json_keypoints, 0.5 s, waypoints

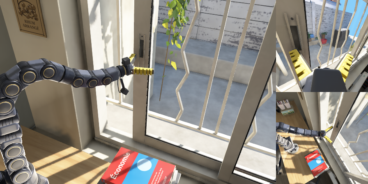R 464 -261 1275, 84 -54 7, -54 -84 -5, 88. Camera -315 -599 1725, 74 35 -57, 44 -90 2
{"arm": {"points": [364.1, -196.0, 1266.0, 493.7, -215.8, 1277.5, 435.2, -306.5, 1272.3]}}

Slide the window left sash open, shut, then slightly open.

{"arm": {"points": [399.1, -208.2, 1275.9, 528.7, -227.7, 1287.6, 470.5, -318.6, 1281.7]}}
